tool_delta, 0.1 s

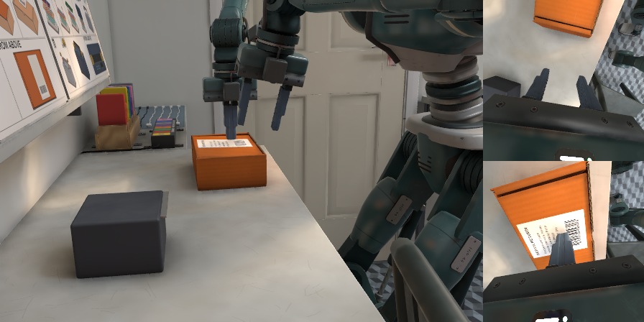R -28 217 1045, 0 100 0, 99 0 14, 0. L 26 152 842, -22 97 11, 97 21 14, 50. Base. Camera 302, -1 26 97, 100 3 0

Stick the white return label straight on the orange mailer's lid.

R500518504500500500500 L500500500 B500500500
